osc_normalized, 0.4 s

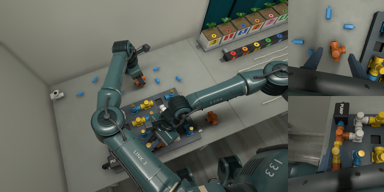R 288 289 90, -26 57 -78, 91 42 0, 20. L 609 258 72, 3 -21 -98, -99 -13 0, 65. Base. Camera 147 300 798, 44 -5 -90, -24 -97 -6

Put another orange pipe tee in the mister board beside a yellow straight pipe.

[0.002, 0.000, -0.098, 0.000, 0.000, 0.000, 0.69, -0.001, 0.002, -0.058, 0.000, 0.000, 0.000, 0.67, 0.000, 0.000, 0.000]
